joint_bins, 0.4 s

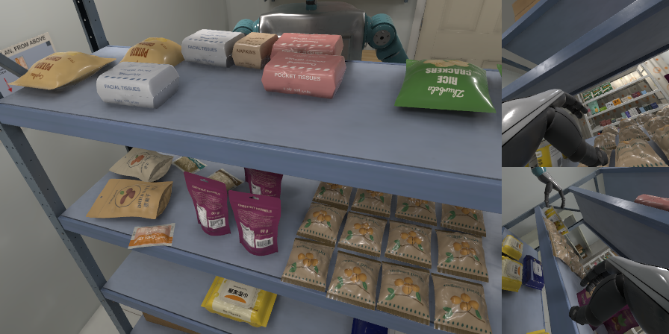R joints -2 21 -20 139 13 -55 -5, 407 -105 1176, 58 15 -80, 63 55 55, 40, tips 15 19 124, 21 74 125, 4 74 125. L joints -6 32 19 115 63 -24 -5, 498 369 1243, 78 -33 -54, -61 -16 -78, 75, tips 15 -2 125, 21 -92 126, 4 -92 125. Torso joints 521. Base. Camera 1326 21 1814, -78 -17 -61, -16 98 -8

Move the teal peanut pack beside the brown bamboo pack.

175 171 153 120 254 65 132 107 128 128 128 128 128 128 128 128 128 127 133 137 133 146 62 198 200 128 128 128 128 128 128 128 128 128 128 128 128 128
